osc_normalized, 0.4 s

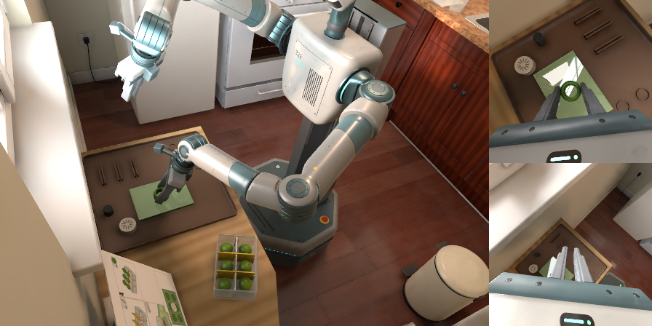R 707 -120 364, 18 -39 -90, -90 -44 1, 17. L 697 10 33, 35 -23 -91, -54 -84 0, 51. Base. Camera 945 699 1041, -43 -50 -75, -83 55 11

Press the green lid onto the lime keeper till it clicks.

[0.000, 0.000, 0.000, 0.000, 0.000, 0.000, 0.74, -0.036, 0.165, 0.186, 0.010, 0.004, 0.144, 0.36, 0.000, 0.000, 0.000]
